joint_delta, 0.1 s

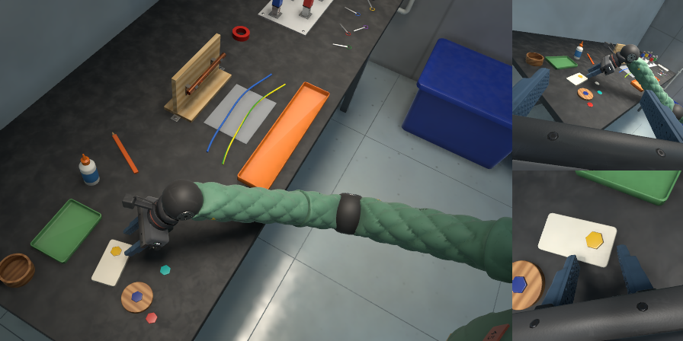R joints 49 7 -45 90 -141 80 4, 882 156 48, 42 45 -79, 74 -68 0, 46. L joints -7 39 41 128 -76 64 -21, 568 501 261, 73 -68 -7, -66 -73 19, 110. Torso joints 607. Camera 454 425 1054, 25 -51 -82, -81 -58 11

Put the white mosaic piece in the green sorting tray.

R467528513560481516532500 L499499500499500500498500 T501
